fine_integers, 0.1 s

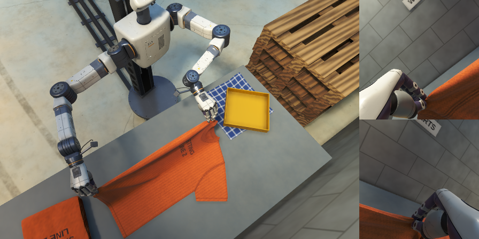R 521 -754 1003, 57 -12 -82, 71 -42 56, 0, tips 15 37 125, 22 50 126, 7 51 126, -13 47 121, -27 49 109. L 658 -147 1003, 56 -12 -82, -79 22 -58, 0, tips 15 -38 125, 22 -52 126, 4 -53 126, -12 -47 122, -28 -49 109. Base. Camera 845 -584 2006, -27 30 -91, 73 69 2
52127,-75380,100268,22623,13805,6135,0,1516,3655,12508,2183,5024,12565,728,5134,12602,-1264,4729,12149,-2736,4900,10944,65816,-14667,100264,-16215,21214,-6493,0,1536,-3833,12507,2210,-5245,12633,392,-5307,12559,-1245,-4725,12190,-2804,-4886,10945,0,0,0

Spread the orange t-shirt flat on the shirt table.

50173,-74892,98467,22633,13835,6151,0,1957,7433,10584,1863,2948,11600,504,4018,11987,-1253,4720,12173,-2736,4970,10942,63859,-14181,98462,-16222,21228,-6458,0,2002,-7518,10600,1843,-2954,11532,496,-4270,12000,-1245,-4793,12188,-2789,-4966,10942,-2,3,-2
